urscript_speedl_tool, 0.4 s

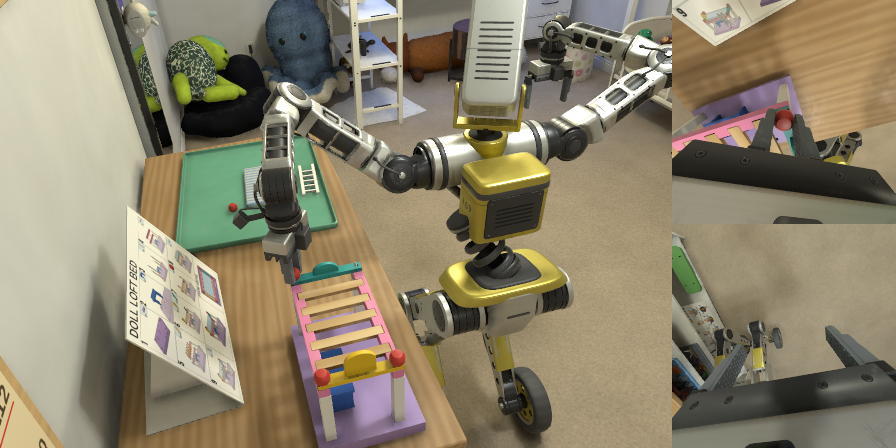R 569 693 1480, 0 100 0, 97 0 24, 110. L -142 708 796, 0 100 0, 32 0 95, 25. Base. Camera 913, -5 60 80, 100 8 0

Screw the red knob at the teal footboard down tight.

speedl(in_tool([0.000, 0.000, 0.000, 0.00, 0.00, 0.00]), a=5) # right
rq_move(0) # right
speedl(in_tool([0.000, 0.000, 0.000, 0.00, 0.00, 1.89]), a=5) # left
rq_move(254) # left
set_base([0.000, 0.000, 0.000])
